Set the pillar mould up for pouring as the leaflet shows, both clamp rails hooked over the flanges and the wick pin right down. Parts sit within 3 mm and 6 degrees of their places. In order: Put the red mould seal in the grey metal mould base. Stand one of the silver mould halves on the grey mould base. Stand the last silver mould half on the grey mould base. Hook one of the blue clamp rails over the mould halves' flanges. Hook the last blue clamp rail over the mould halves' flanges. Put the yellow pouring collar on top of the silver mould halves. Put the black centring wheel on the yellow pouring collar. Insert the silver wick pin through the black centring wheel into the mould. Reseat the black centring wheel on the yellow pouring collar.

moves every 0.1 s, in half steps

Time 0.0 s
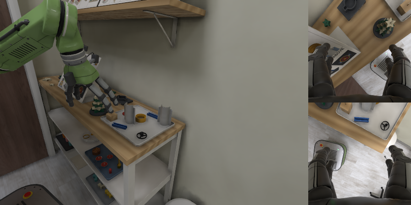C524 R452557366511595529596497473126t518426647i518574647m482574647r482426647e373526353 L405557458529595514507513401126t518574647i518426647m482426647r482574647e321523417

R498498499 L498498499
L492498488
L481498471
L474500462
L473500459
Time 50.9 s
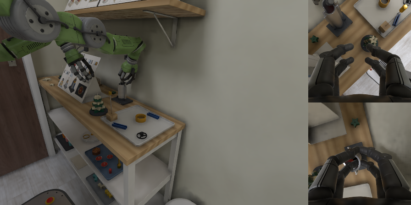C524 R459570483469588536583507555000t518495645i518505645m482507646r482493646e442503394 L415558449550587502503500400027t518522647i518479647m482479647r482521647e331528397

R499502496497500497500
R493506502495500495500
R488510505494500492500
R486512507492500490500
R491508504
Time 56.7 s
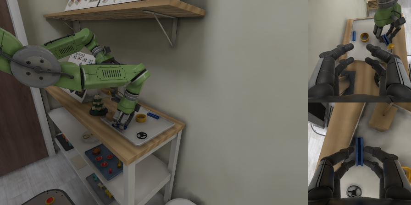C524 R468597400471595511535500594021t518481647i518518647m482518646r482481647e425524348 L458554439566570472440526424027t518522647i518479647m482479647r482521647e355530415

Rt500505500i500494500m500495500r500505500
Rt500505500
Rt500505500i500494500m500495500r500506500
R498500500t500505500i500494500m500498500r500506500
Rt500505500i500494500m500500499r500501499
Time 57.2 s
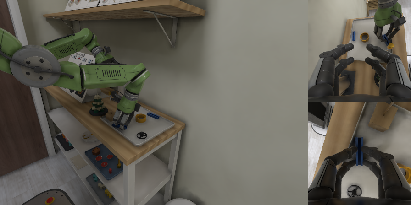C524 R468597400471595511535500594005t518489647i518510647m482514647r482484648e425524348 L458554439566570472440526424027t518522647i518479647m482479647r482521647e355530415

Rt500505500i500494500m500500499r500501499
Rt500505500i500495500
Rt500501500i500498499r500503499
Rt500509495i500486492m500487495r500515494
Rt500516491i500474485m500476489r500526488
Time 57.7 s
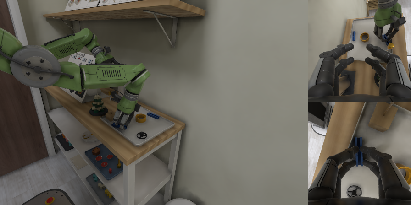C524 R468597400471595511535500594001t518492647i518508647m482514646r482485646e425524348 L458554439566570472440526424027t518522647i518479647m482479647r482521647e355530415

Rt500522487i500467478m500469483r500533482
Rt500520489i500470482m500473486r500528486
Rt500516492i500475486m500479490r500522490
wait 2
R498496500
R498476500e498504500 Le502498500
R499458504502500500500
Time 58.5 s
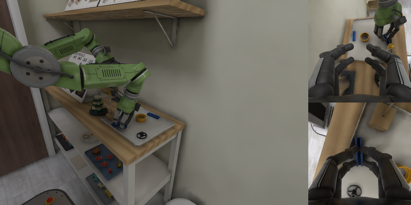C524 R468595400471595511535500594001t518492647i518508647m482513646r482486646e425525348 L458554439566570472440526424027t518522647i518479647m482479647r482521647e355530415

R502456515512502511500t500517491i500473485m500477489r500524489
R506462526519504521500t500519490i500471483m500474487r500527487
R508466533524506527500t500517490i500473484m500476488r500525488
R508468535524506527500t500516492i500475486m500479490r500522490
R509470535524506527500t500517491i500473485m500477489r500524489
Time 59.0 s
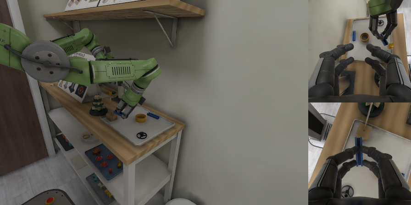C524 R470584407455585528539491591001t518492646i518508647m482513646r482486646e432521351 L458554439566570472440526424027t518522647i518479647m482479647r482521647e355530415

R508470535524506527500t500516492i500475486m500479490r500522490
R506470534526506527500
R506470534527506525500
R506472534525506525500t500518491i500472484m500476488r500525488
R505470536524508527500t500517491i500473485m500477489r500524489
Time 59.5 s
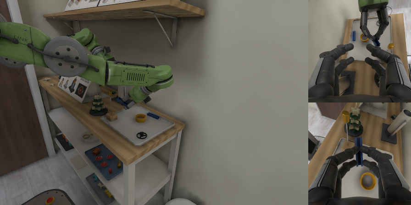C524 R472576418439563548548481586001t518492646i518508647m482513646r482486646e443518354 L458554439566570472440526424027t518522647i518479647m482479647r482521647e355530414

R505470536524508527500t500516492i500475486m500479490r500522490
R505472536525506525500t500517491i500473485m500477489r500524489
R506472534527506525500t500516492i500475486m500479490r500522490
R504470534525506525500i500473485m500477489r500524489
R495468526516506517500t500519490i500470482m500474487r500527487
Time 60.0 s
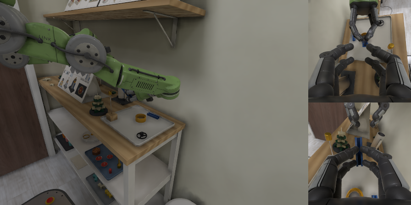C524 R474568428430533563558475577001t518492646i518508647m482513646r482486646e454516358 L458554439566570472440526424027t518522647i518479647m482479647r482521647e355530414

R485468517508504508500t500516492i500475486m500479490r500522490
R486480507
R491492502502500500500
hold
hold
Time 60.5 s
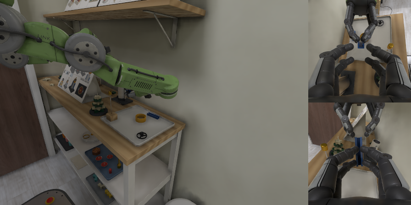C524 R472563431430527566560474575001t518492646i518508647m482513646r482486646e452515358 L458554439566570472440526424027t518522647i518479647m482479647r482521647e355530414

L505512495502498500500
L510522492505496503500
L513524491505496503500
L511524490506496501500
L508516494
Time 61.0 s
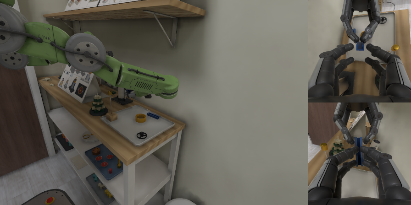C524 R472563431430527566560474575001t518492646i518508647m482513646r482486646e452515358 L461560438565572476441527424027t518522647i518479647m482479647r482521647e356531413

L503508497
hold
hold
hold
Lt500494500i500506500m500505500r500495500
hold
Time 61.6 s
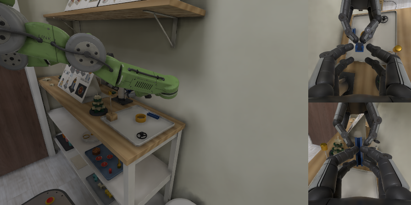C524 R472563431430527566560474575001t518492646i518508647m482513646r482486646e452515358 L462561437565572477442528424026t518521647i518480647m482479647r482521647e356531413

Lt500494500m500505500r500495500
Lt500494500i500506500m500506500r500495500
Lt500494500i500501500m500505500r500495500
Lt500499500m500506500r500495500
Lt500500499m500506500r500495500
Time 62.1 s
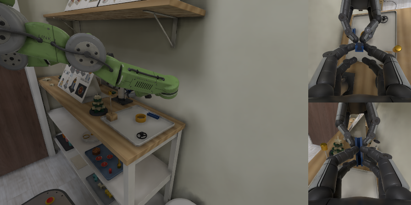C524 R472563431430527566560474575001t518492646i518508647m482513646r482486646e452515358 L462561437565572477442528424015t518514648i518483648m482488647r482513647e356531413

Lm500506500r500495500
Lm500506500r500495500
Lm500505500r500494500
Rt500508497i500487494m500489496r500512496 Lt500496499i500507498m500505498r500495498
Rt500499500i500499500m500499500r500501500 Lt500487495i500519492m500517491r500484491
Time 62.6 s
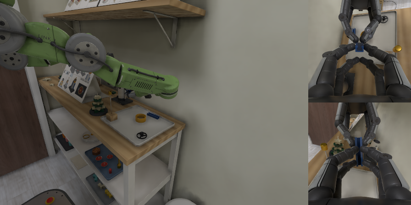C524 R472563431430527566560474575001t518492647i518508647m482513646r482486646e452515358 L462561437565572477442528424015t518515647i518484647m482494647r482507647e356531413

Ri500501500m500501500r500499500 Lt500479490i500530484m500527482r500474483
Rt500498500i500502500m500501500r500499500 Lt500477488i500532482m500530480r500471481
Rt500497500i500503500m500502499r500498499 Lt500477488i500532482
Rt500497500i500504500m500502499r500498499 Li500532483
Rt500491500i500512500m500509500r500492500
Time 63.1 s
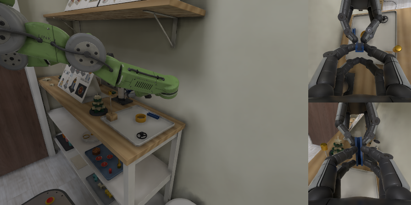C524 R472563431430527566560474575006t518489647i518511647m482516646r482483646e452515358 L462561437565572477442528424011t518513646i518486646m482496646r482506645e356531413

Ri500510499m500508500r500493500
Rt500493500m500505501r500496501
Rm500500501r500501500
R503500495i500501500m500497500r500503500 L491490502
R513506489m500497500 L478474505
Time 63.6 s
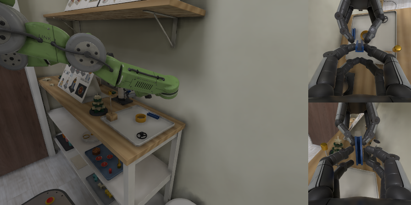C524 R473564431430527566560474575024t518480647i518520647m482522647r482478647e453515358 L461560437565572477442528424011t518513646i518486646m482496646r482506645e356531413

R506500491495500497500m500499500 L467470523500500508500
R484484500485500492500 L458482551503500521500
R458470510479502486500 L453494572507500531500
R440462518475502483500 L451500580508500533500
R429462521473502483500 L450502582508498535500
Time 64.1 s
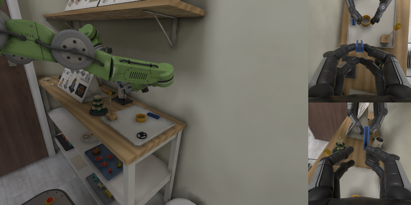C524 R467560432434543561559480578025t518480647i518520647m482521647r482480646e443513356 L450557452550584480437519425011t518513646i518486646m482496646r482506645e360525419

R426468522473502483500 L452502583507498537500
R426478522473502483500 L452502581507500537500
R426488522473502483500 L455502579508500535500
R426494522473504483500 L462502575509498531500
R424498524473504483500 L479502565506498524500
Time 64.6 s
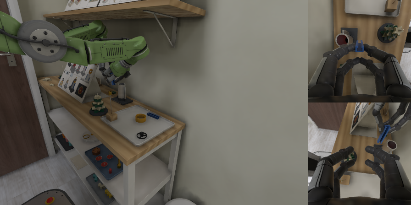C524 R447555438445568549559491580025t518480647i518520647m482521647r482480646e426510353 L438559474521597486434503425011t518513646i518486646m482496646r482506645e369514432

R422502523473504483500 L499500553504500516500
R422504523474504481500 L514500541
R431506519477504484500e486494505 L524500535e529488530
R447504515483504487500 L528502534
R465504509488502491500 L522500526
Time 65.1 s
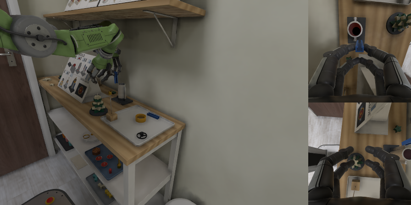C524 R429557444459585533562499578025t518480647i518520647m482521647r482480646e419508354 L442559486514598487434499425011t518513646i518486646m482496646r482506645e378508442

L512500511
L502498500
hold
hold
R499498498
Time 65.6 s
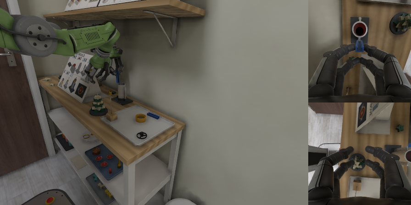C524 R427558444461586531562500578025t518480647i518520647m482521647r482480646e419507355 L443559488514598488434500425011t518513646i518486646m482496646r482506645e379507443

hold
L502500499
hold
hold
hold
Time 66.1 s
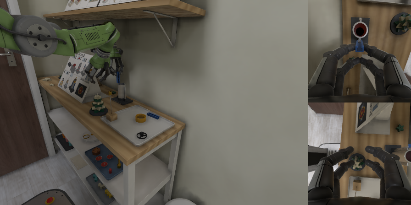C524 R427558444460586531562500578025t518480647i518520647m482521647r482480646e419507355 L444560488514598488434500425011t518513646i518486646m482496646r482506645e379507443

L497504497
L497512497
L499512498
L499506498
L501502496
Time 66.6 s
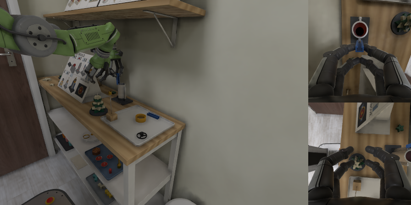C524 R427558444460586531562500578025t518480647i518520647m482521647r482480646e419507355 L444562488514598488434500425011t518513646i518486646m482496646r482506645e379508442

L503500495
L504500493
hold
L501504496
L499506498
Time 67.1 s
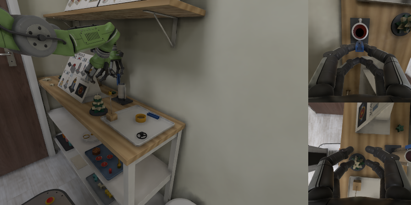C524 R427558444460586531562500578025t518480647i518520647m482521647r482480646e419507355 L445563487514598487434500425011t518513646i518486646m482496646r482506645e379508442

L499504498
hold
hold
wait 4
L497498497
hold
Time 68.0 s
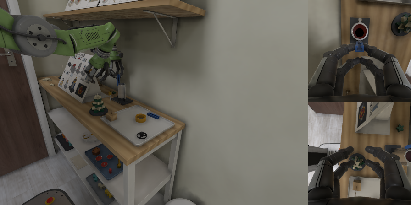C524 R427558444460586531562500578025t518480647i518520647m482521647r482480646e419507355 L444564487514598488434500425011t518513646i518486646m482496646r482506645e379509442

hold
hold
L500506498501502502500
L502516499
L502524499501502504500
L502530499501502502500
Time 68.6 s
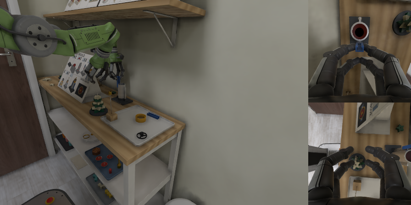C524 R427558444460586531562500578025t518480647i518520647m482521647r482480646e419507355 L445567487512599488433499425011t518513646i518486646m482496646r482506645e380509442

L500536498
L498538500
L498540500
L496540499
L497532497
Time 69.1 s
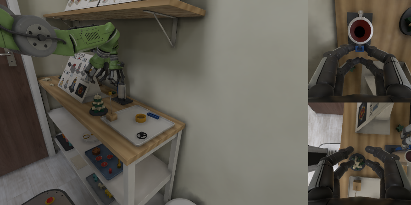C524 R427558444460586531562500578025t518480647i518520647m482521647r482480646e419507355 L445578487512599488433499426011t518513646i518486646m482496646r482506645e381511442

L499522498
hold
hold
hold
hold
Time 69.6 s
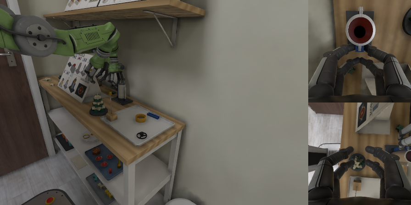C524 R427558444460586531562500578025t518480647i518520647m482521647r482480646e419507355 L445581487512599488433499426011t518513646i518486646m482496646r482506645e381512442

R505500495t500502500i500498500m500498500r500502500e503510503 Lt500483492i500524489m500523487r500478488
R513500491t500504498i500494498m500494498r500505498e505514503 Lt500494497i500509497m500508496r500492496e501502502
R522498487498500500500t500501500i500498500m500498500r500502500e506514501 Lt500501500i500499500m500499500r500501500e501496502
R529498485e508512502 Lt500501500i500499500m500499500r500501500e501492502
R530500481 Lt500501500i500498500m500499500r500501500
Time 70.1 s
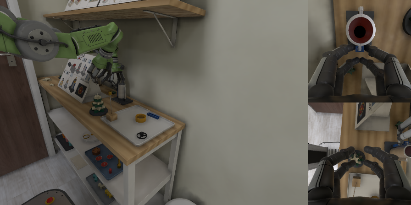C524 R432558442461587531562501578020t518482646i518518646m482518646r482482646e420510355 L445581487512599488433500426015t518515646i518484647m482494646r482508646e381512442

R530500481499500498500 L499496498t500502500i500498500m500498500r500502500
R532498481 L499474498t500504500i500496500m500497500r500503500
R530500481 L499452498500502500500t500502500i500498500m500499500r500501500
R530500481499500498500 L499452498500510498500t500506500i500494500m500489500r500511500
R532500481 L499462498501520496500t500504500i500496500m500488500r500511500
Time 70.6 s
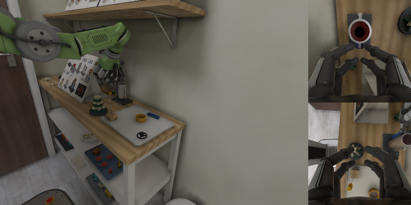C524 R441558437462587530562500578021t518481647i518518647m482518647r482482646e422510354 L445573487512599488431500428022t518518646i518480647m482490646r482511646e380510442

R532498481 L498472500501528494500t500503500i500498500m500488500
R532498481 L498476500504534493500
R530500481499498498500 L499482496504538493500r500503501
R529500483 L501486494502538492500
R530500481499500498500 L504488493502536492500
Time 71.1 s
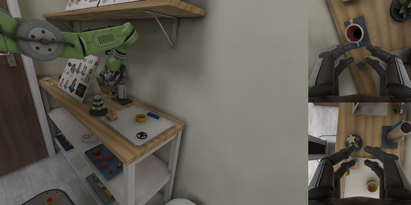C524 R450558432462588529561500579021t518481647i518518647m482518647r482482646e424509354 L446568487515598487412507453028t518522647i518478647m482479646r482521647e379510442

R532498481 L506490491504536493500
R531498483499500498500 L509492490504536491500
R531500483 L509492488504536491500
R531500485499500498500 L507494487504536491500
R531498485 L507496487504536491500
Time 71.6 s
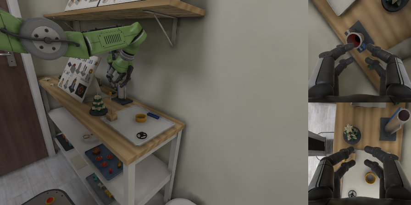C524 R459558428464589528562500579021t518481647i518518647m482518647r482482646e427508355 L448566484518597485402516487028t518522647i518478647m482479646r482522647e380511441

R530498487499500498500 L507496489504534491500
R534498490 L507494489504534491500
R533500492 L507494487506536491500
R533500494499500498500 L509494488507536489500
R532500496 L509494488507534489500
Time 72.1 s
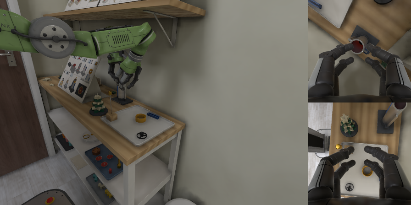C524 R468558425464589527561501579021t518481647i518518647m482518647r482482646e432507357 L451565481521596483405525521028t518522647i518478647m482479646r482522647e380512440

R533498498 L507494487506534491500
R533498498501500496500 L507494489506536491500
R533498500 L507494489505536489500
R533498500 L507494487505536489500
R534498503499500498500 L507494487507534489500
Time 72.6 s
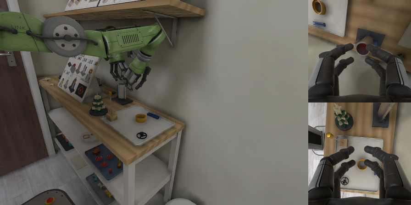C524 R478558425466590527561500579021t518481647i518518647m482518647r482482646e439506360 L454564478524595481421531552028t518522647i518478647m482479646r482522647e380513440

R534498503499500496500 L509494488507534489500
R534498503 L507494489506536491500
R534498503 L507492489506536491500
R534498505501500496500 L509492490507534489500
R532498502 L507494489507534487500
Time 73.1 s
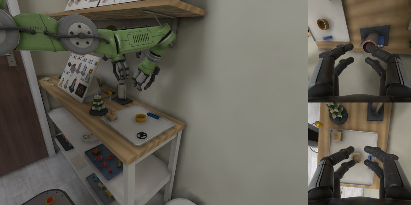C524 R488558426467591527561499579021t518481647i518518647m482518647r482482646e446505364 L457562475527594479446533577028t518522647i518478647m482479646r482522647e381514439

R532498502 L507496487509534488500
R532498502499502498500 L507496487509534488500
R532498502499502496500 L507494489509534488500
R530500504 L507492489509534488500
R528504503 L507494487509534488500
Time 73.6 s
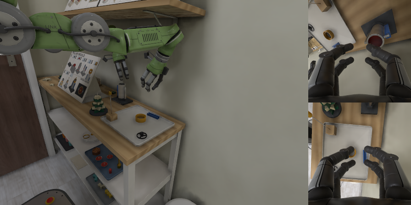C524 R498559427469591526561498579021t518481647i518518647m482518647r482482646e453503367 L460561472530593478478530593028t518522647i518478647m482479646r482522647e381515438

R524508502499500496500 L507494487509534488500
R522510502 L507494489509534488500
R518512501 L507494489509534488500
R515514500 L507494489509534488500
R510518501 L507494489509534488500
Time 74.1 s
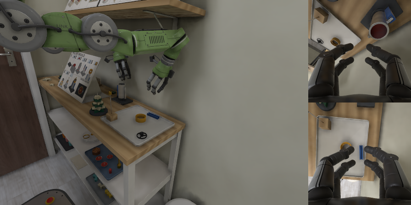C524 R505562427470592526561498579021t518481647i518518647m482518647r482482646e458503369 L463560469533591475512522597028t518522647i518478647m482479646r482522647e382516437

R508522500499500498500 L507494489509532488500
R508524502 L507494487509532488500
R504528501498500500500 L507494487509534488500
R500530500 L507494489510534486500
R498534500499500498500 L507494489512532486500
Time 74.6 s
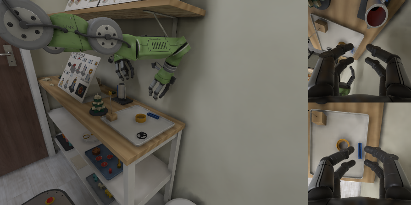C524 R507570428470592524561499579021t518481647i518518647m482518647r482482646e461505370 L465559466535589473544510589028t518522647i518478647m482479646r482522647e383516437

R496534499 L507494489512532486500
R496534499498500500500 L505494487512532486500
R496534499498500500500 L505494487512532486500
R496534499 L507494489512532486500
R496534499499500498500 L508492492512532485500
